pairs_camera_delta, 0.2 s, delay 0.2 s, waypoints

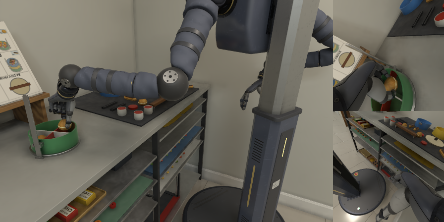R 456 -25 1213, 15 99 3, -97 14 19, 96, tips 15 -12 123, 21 106 124, 4 106 125, -13 107 122, -28 104 102. L -370 39 871, -17 94 31, 58 35 -74, 24, tips 15 -19 124, 15 -72 125, 6 -44 66, -10 -42 59, -22 -40 54. Base. Camera 1253, 0 -92 -39

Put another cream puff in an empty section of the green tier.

R: position x=+0 y=+0 z=+0 rotation rx=-0.7 ry=+0.1 rz=+0.4 thumb thumb_x=+0 thumb_y=+0 thumb_z=+0 index index_x=+0 index_y=+0 index_z=+0 middle middle_x=+0 middle_y=+0 middle_z=+0 ring ring_x=+0 ring_y=+0 ring_z=+0 little little_x=+0 little_y=+0 little_z=+0 | L: position x=-1 y=+12 z=+5 grip=-14 thumb thumb_x=+0 thumb_y=-7 thumb_z=-1 index index_x=+1 index_y=+7 index_z=-1 middle middle_x=+0 middle_y=+1 middle_z=+0 ring ring_x=+1 ring_y=+1 ring_z=+1 little little_x=+0 little_y=+0 little_z=+0 | base forward=+0 left=+0 turn_left=+0.0
